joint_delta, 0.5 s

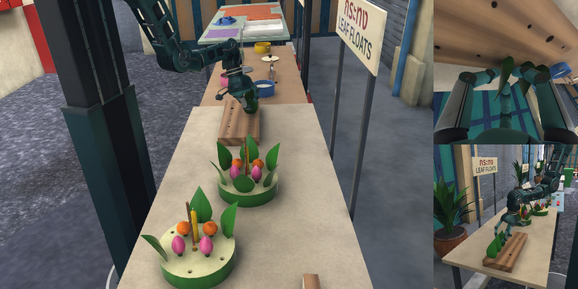R joints -75 15 74 -21 -95 -25, 239 418 84, 17 47 -87, -29 87 41, 24, tips 0 -20 153, 18 10 153, -18 10 153. Torso joints 839. Base. Camera 690 -760 629, -40 77 -50, 90 42 -8

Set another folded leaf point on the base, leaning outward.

R501501498500502500476t500509500i492495500m510495500 B500500500
